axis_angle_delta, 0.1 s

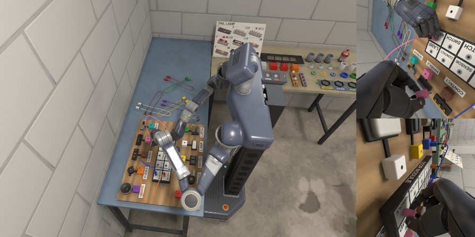R 383 -14 63, 72 13 -68, -21 98 -3, 4, tips 18 35 124, 20 62 126, 7 45 62, -10 43 56, -22 42 51. L 463 128 194, 55 9 -83, 16 96 21, 1, tips 17 -37 124, 16 -60 125, 7 -45 62, -10 -43 56, -22 -42 51. Base. Camera 241 778 1289, 7 -61 -79, -99 -12 0

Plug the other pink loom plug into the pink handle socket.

right position: 0.0 -0.1 0.0; rotation: -0.93 0.38 -0.01 0.1; gripper: 0.9; thumb: 0.0 -0.5 0.0; index: 0.1 0.4 0.0; middle: 0.0 0.0 0.1; ring: 0.0 0.0 0.1; little: 0.0 0.0 0.0
left position: 0.0 -0.1 0.0; gripper: 0.0; thumb: 0.0 -1.7 -0.6; index: 0.3 1.8 -0.7; middle: 0.0 0.0 0.0; ring: 0.0 0.0 0.0; little: 0.1 0.0 0.0
base: 0.0 0.0 0.0
